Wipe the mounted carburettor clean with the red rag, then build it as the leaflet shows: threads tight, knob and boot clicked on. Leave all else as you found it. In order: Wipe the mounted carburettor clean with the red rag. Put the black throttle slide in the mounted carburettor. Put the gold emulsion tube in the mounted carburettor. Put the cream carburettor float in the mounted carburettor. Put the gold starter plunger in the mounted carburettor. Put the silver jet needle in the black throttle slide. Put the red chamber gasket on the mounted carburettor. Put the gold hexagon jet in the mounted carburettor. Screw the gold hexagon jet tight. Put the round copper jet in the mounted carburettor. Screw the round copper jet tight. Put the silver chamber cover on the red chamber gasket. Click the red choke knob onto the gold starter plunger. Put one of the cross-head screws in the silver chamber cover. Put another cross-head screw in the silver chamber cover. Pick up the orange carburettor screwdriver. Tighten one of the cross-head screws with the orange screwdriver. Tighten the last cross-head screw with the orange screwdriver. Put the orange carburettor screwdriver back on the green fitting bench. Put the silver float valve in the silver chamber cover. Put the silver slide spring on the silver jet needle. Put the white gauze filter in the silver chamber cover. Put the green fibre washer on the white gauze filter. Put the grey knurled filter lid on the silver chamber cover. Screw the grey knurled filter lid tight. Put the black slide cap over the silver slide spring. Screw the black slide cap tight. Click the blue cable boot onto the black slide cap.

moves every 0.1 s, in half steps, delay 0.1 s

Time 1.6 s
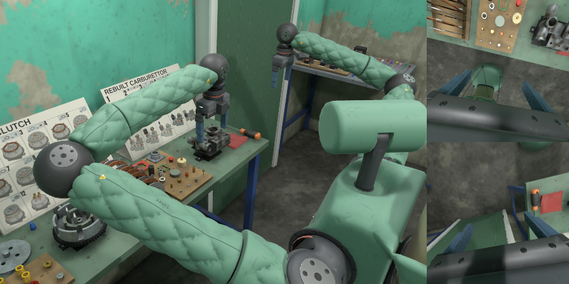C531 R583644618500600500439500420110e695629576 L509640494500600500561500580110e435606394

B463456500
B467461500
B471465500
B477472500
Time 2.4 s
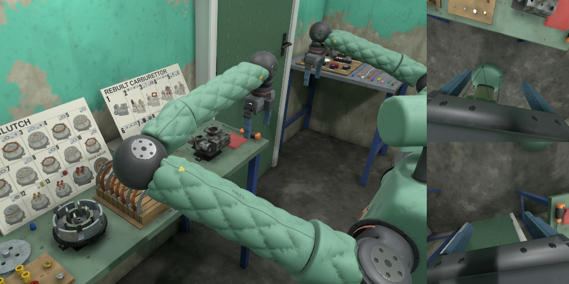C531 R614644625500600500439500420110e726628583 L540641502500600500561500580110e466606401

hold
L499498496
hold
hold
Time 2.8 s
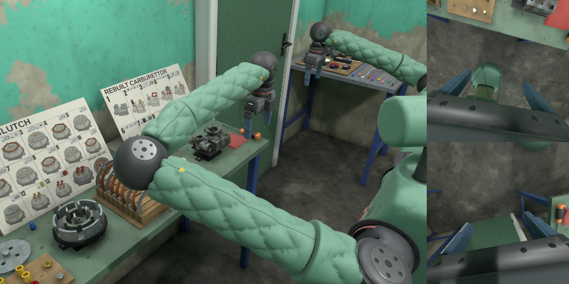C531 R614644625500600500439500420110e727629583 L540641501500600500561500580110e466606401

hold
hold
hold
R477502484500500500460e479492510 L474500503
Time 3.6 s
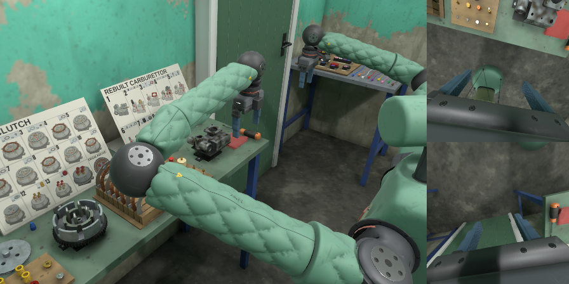C531 R601648618500600500439500420055e718625586 L526642505500600500561500580110e464610397

R412518451 L403504517
R410518451 L402502517e490524492
R410518451e425450513 L404504519e493520495
R410518451e419460514 L406504519e492520499
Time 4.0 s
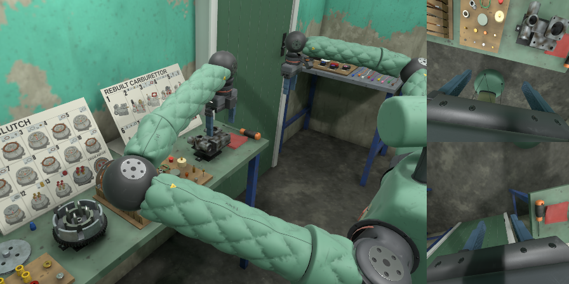C531 R581653608501600500439500420055e705615589 L504643509501600499561500579110e461615393

R410518451e414480519 L403504517e492522501
R410518451 L403504517e495520505
R408520451 L406504519e495520509
R408518449 L421502514e498514511
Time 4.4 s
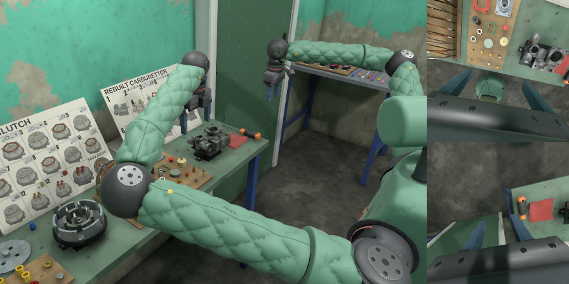C531 R561657598501600500439500420055e688609591 L483645513501600499561500580110e460618392

R410518449 L441500508
R412516451 L470498503
R412518453e398478500
R410518451
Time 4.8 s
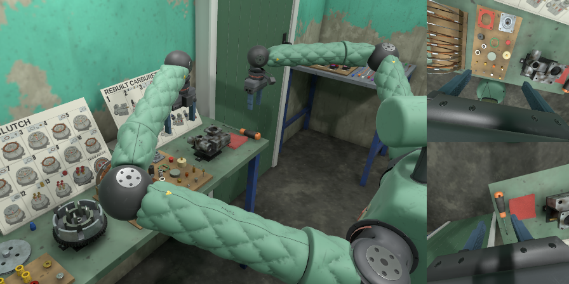C531 R541662587501600500439500420055e668603591 L475645515500600500561500580110e460619393

R414516452
R426516458
R444510469e426494493
R468504481
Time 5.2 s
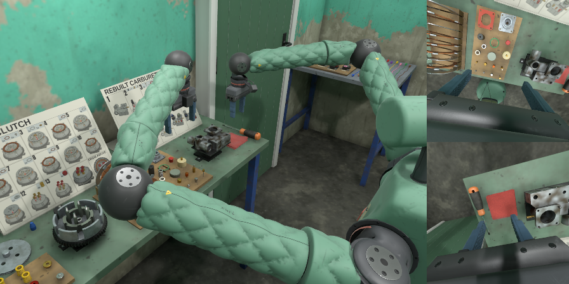C531 R525666579501600500439500420055e651600590 L475645515500600500561500580110e460619393

L502496498
hold
hold
hold
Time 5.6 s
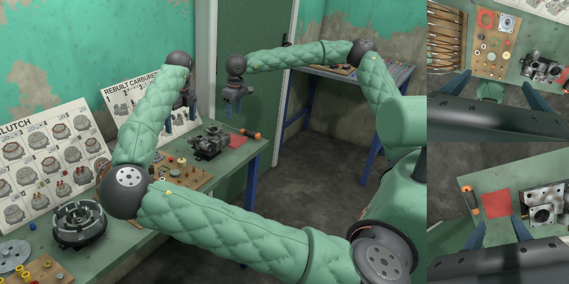C531 R524667578500600500439500420055e650599590 L475645515500600500561500580110e460619393

hold
L499496496
R501492496 L501494494
hold
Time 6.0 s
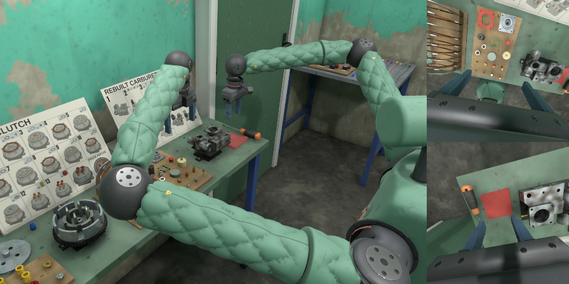C531 R524666578500600500439500420055e650599590 L475645515500600500561500580110e460619392

R501494496
hold
hold
R504524497
R505552495
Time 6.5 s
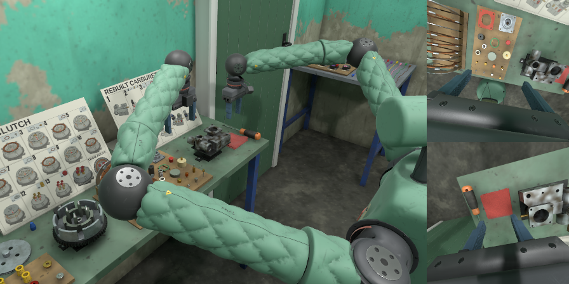C531 R524666578500600500439500420055e650600590 L475645515500600500561500580110e460619392

R506578497502500500500e482530511
R506588497e480532512
R506580497e480534512
R503564495e480534512
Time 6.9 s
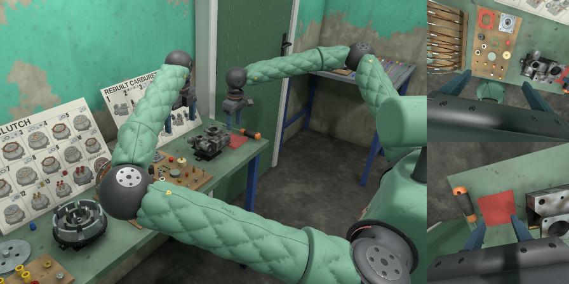C531 R525684578500600500439501420055e649606592 L475645515500600500561500580110e460619392

R504550497e481528509
R502540498e483522507
R502526498e480516503
R499512496
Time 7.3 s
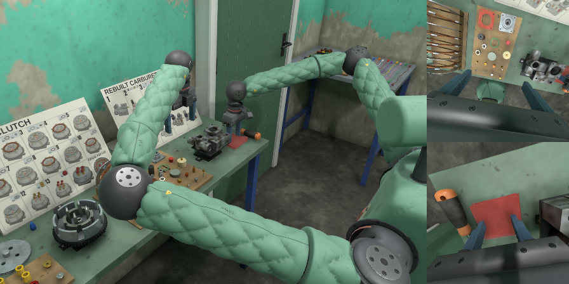C531 R525695578500600500439501420055e648610594 L475645515500600500561500580110e460619392

R499504496
R502502498
hold
hold
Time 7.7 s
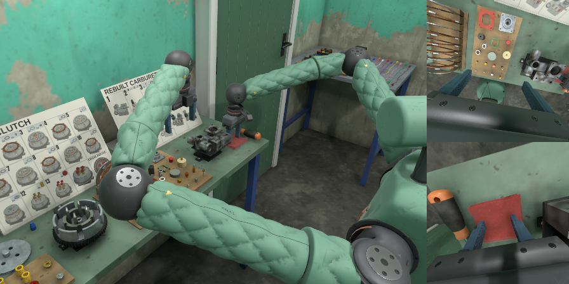C531 R525696578500600500439500420055e648610594 L475645515500600500561500580110e460619392

hold
R502502498502502500490
R502502498502502500490
R502502498500500498490
R502502498500500498490
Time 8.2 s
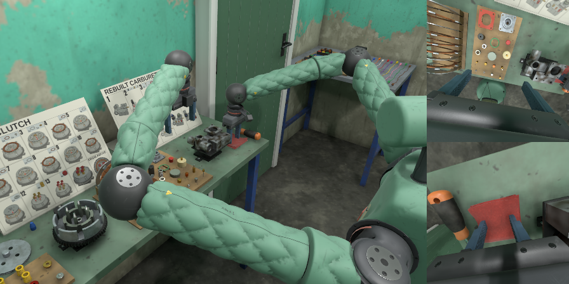C531 R525696577499600500439500421045e648610594 L475645515500600500561500580110e460619392

R502502498502500500490
R502502500502500500490
R502502500502500498490
R502502498502500498490
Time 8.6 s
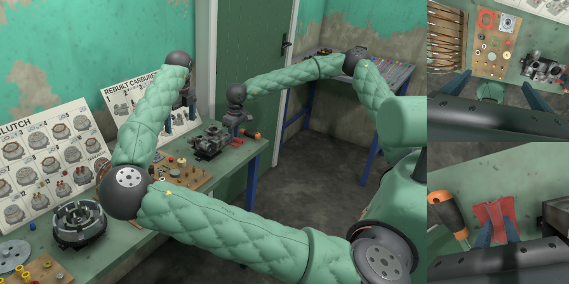C531 R525696578500600500439500421026e648610594 L475645515500600500561500580110e460619393

R502502498502500500490
R502502498500500500492
R502502498500500500492
R502504498500500498495
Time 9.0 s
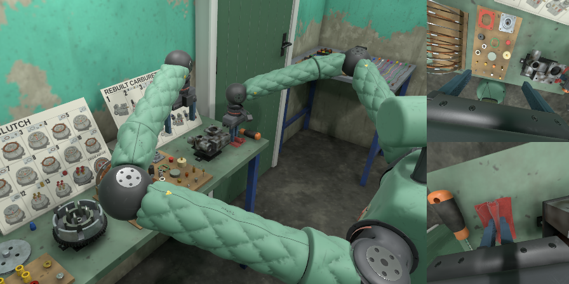C531 R525696578500600500439500421011e648610594 L475645515500600500561500580110e460619393

R502502498502498498495
hold
R502504498500500500500
hold
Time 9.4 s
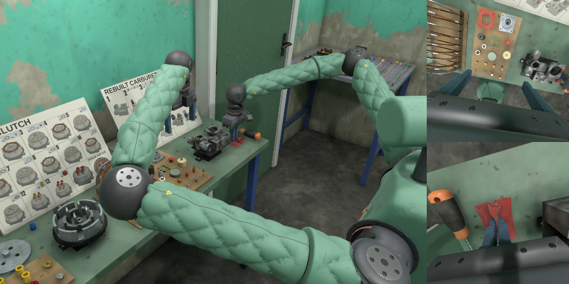C531 R525696578500600501439501421006e648610594 L475645515500600500561500580110e460619393

R502502498500500500490
hold
hold
hold
R502476498
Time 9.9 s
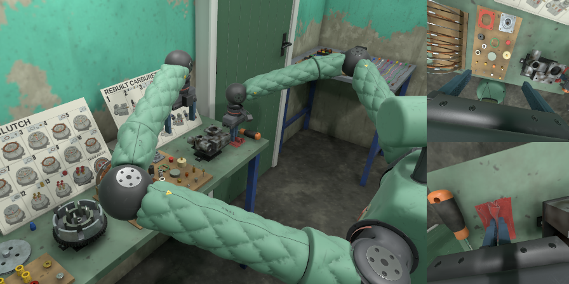C531 R525696578500600500439500421005e648610594 L475645515500600500561500580110e460619393

R502446498
R502418498e494472489
R501402494e493464485
R496394489e489466486
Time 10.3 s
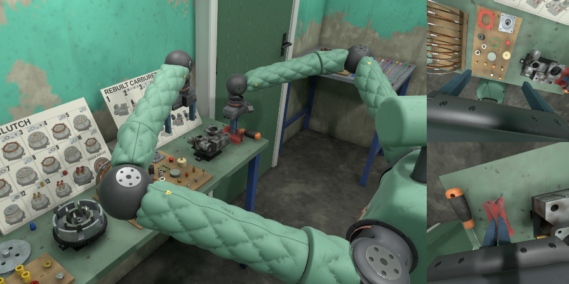C531 R525681577500600500439500421005e650604592 L475645515500600500561500580110e460619392

R491400481e483470485
R478422457e464470482
R467448431e446472479
R459484418e434480481
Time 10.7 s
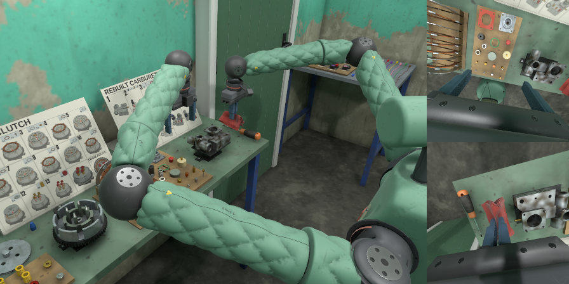C531 R521664569500600500439500421005e646596588 L475645515500600500561500580110e460619392

R461514419e431496488
R476536445e444510496
R489544473e464518502
R498536490
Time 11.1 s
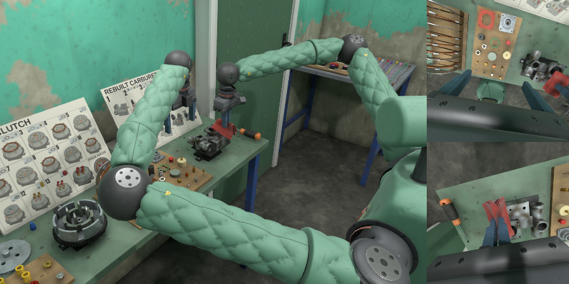C531 R515670557500600501439501421005e637595586 L475645515500600500561500580110e460619393

R501526496
R502512498
hold
hold
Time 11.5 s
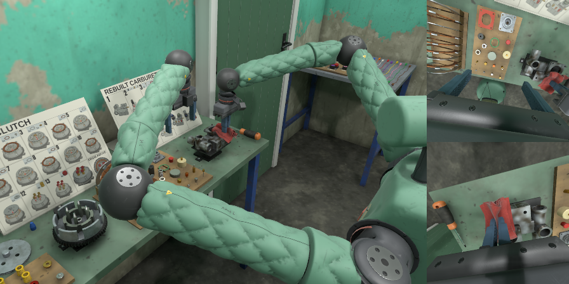C531 R515673556500600500439500421005e637597586 L475645514500600500561500580110e460619393

hold
hold
R492504491
R477502476
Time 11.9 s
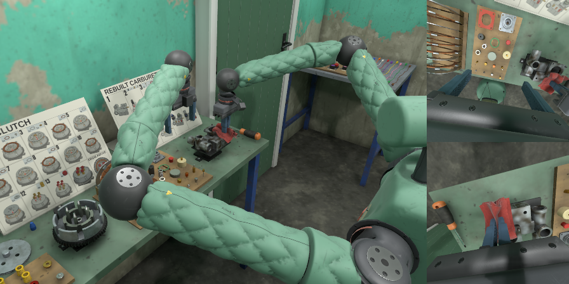C531 R515673556500600500439500421005e636597586 L475645515500600500561500580110e460619393

R467502461
R462502456
R467502463
R478500478
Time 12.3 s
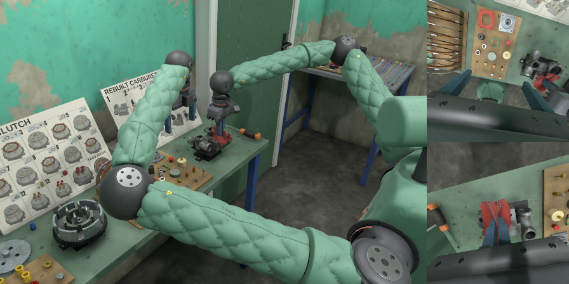C531 R509673548501600501438501421006e628596583 L475645515500600500561500579110e460619393

R498500500
R518500523
R531498539
R536498544
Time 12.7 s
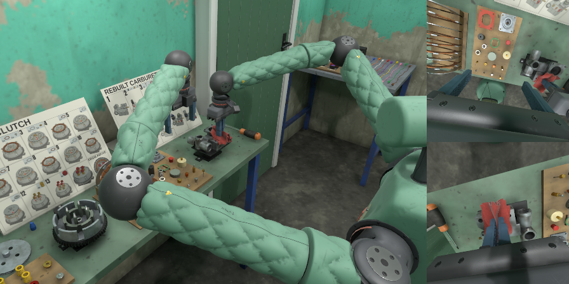C531 R511673552500600500439500421005e632597586 L475645514500600500561500580110e460619392

R523500524
R494500487
R472500458
R464500447
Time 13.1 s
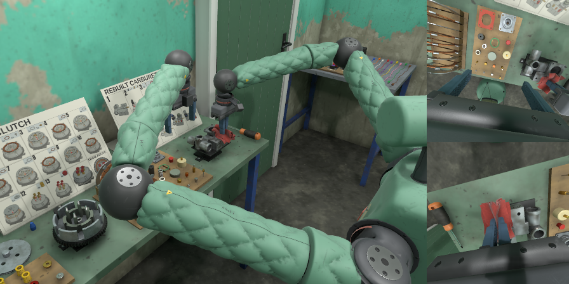C531 R511674551500600500439500421005e631598586 L475645515500600500561500580110e460619392

R475498462
R491500485
R508500509
R521498529
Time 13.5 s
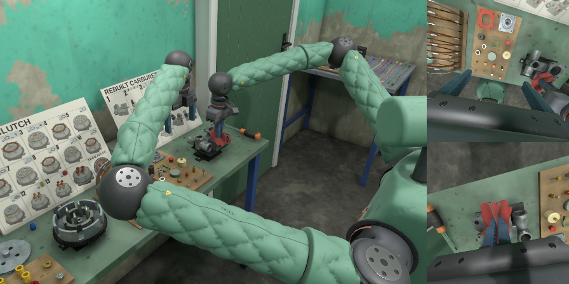C531 R510674548500600501439501421005e629598585 L475645515500600500561500579110e460619393

R529498539
R529500539
R513500518
R487500486
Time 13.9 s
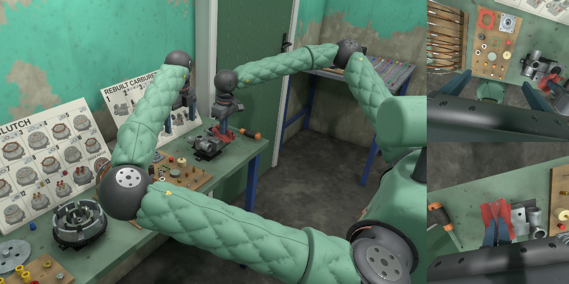C531 R514674554500600500439500421005e635600588 L475645514500600500560500580110e460619392

R467500461
R459502452
R470502467
R491500494
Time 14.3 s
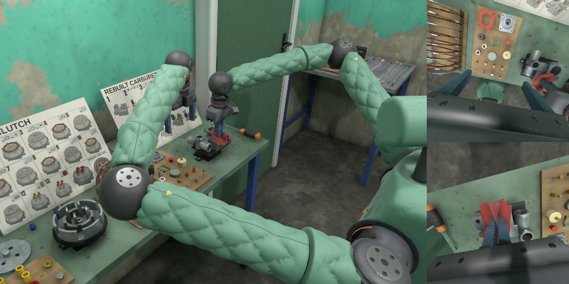C531 R508674547501600501438501421006e627599585 L475645515500600500561500579110e460619393

R511500518
R527498536
R530498543
R532500541
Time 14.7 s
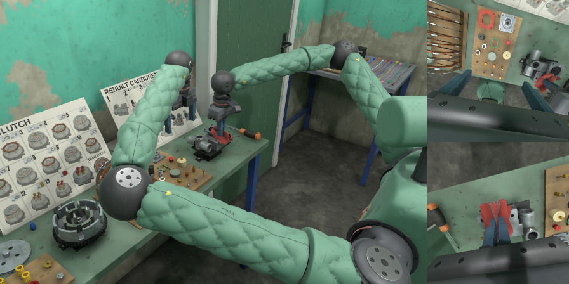C531 R512674553500600500439500420005e633602588 L475645514500600500561500580110e460619392

R524500530
R511500516
hold
hold
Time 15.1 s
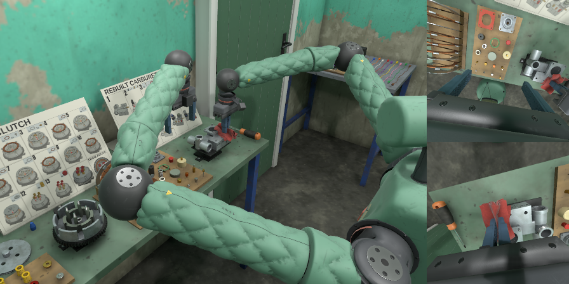C531 R515674557500600500439500421005e637603589 L475645514500600500561500580110e460619392

hold
R504474509e495494497 L485516495500500500460
R510450521e505488495 L466538492500500500460
R522448547e525498504 L449558489502500500460
R537466573e539512511 L441566486502500500460
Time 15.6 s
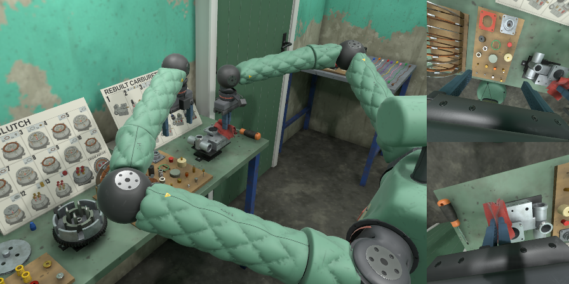C531 R517668560500600500439500421005e641601589 L470651514500600500561500580087e458623390

R543498582e540526517 L436572485500500500460
R537532571e527534517 L439572486500502500473
R524560544 L437574487
R511574518 L439572486
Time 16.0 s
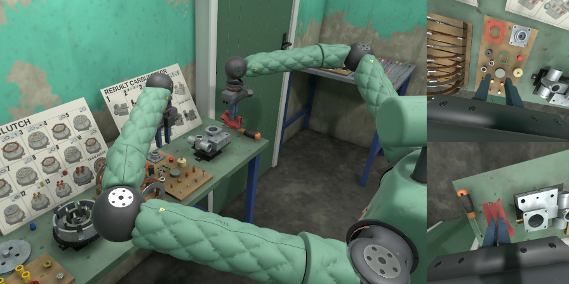C531 R524671577500600500439500421005e651607593 L456667511501600500561500579031e456632385

R503582504 L453560488
R500580498e477532510 L474542490
R502570498 L489520494
R502548498
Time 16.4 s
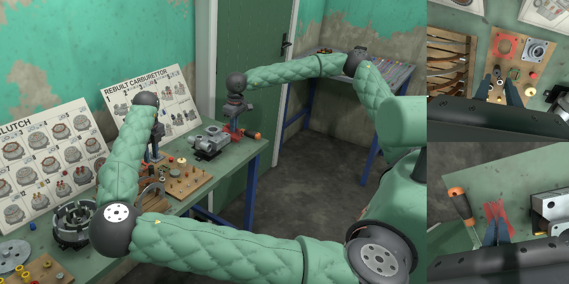C531 R525689578500600500439500421005e649613595 L447679509501600500561500579031e455637383

R504526497
R502508498
hold
L500498498
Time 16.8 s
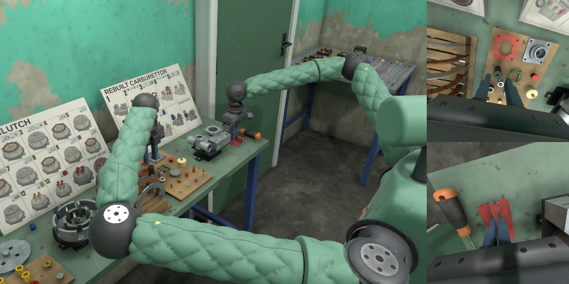C531 R525694578500600500439500421005e649615596 L448679509500600500561500579031e455637383

R500496498500500500540 L500500498
R502496498500500500540 L500512498
R502492498500500500540 L500526498
R502468498500500500528 L499530496
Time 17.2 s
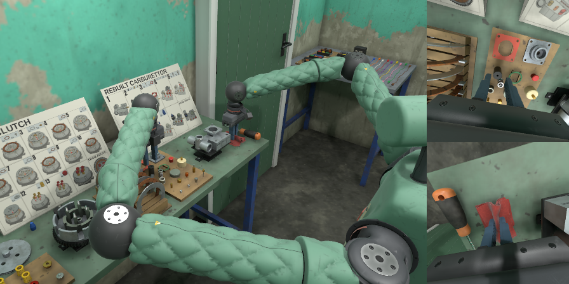C531 R525694578500600500439500421031e649615596 L447681510500600500561500579031e454639383

R504442497e493482493 L499524496
R514416498e506472491 L502512498
R528404499e519476493 L504502497500500500469
R549408501e538482495
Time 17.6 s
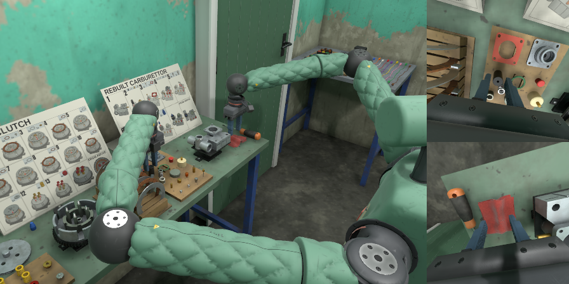C531 R527681578500600500439500421048e654609594 L447686510500600500561500579031e454641383

R566418505e552488497
R578430506e564494497
R584436505
R588440505
